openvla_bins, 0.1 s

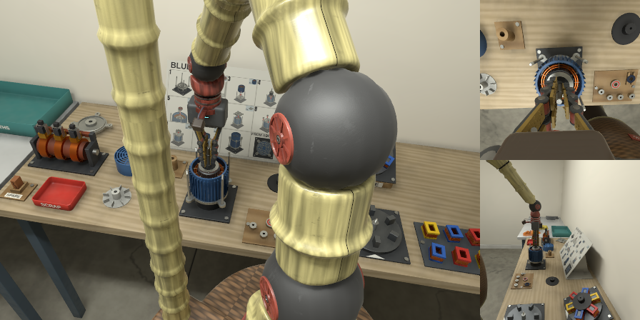R -84 -7 967, -4 75 66, 99 14 -9, 9. Base. Camera 1614, 4 -75 -66

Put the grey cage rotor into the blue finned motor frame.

128 130 129 128 128 128 0 128 128 128
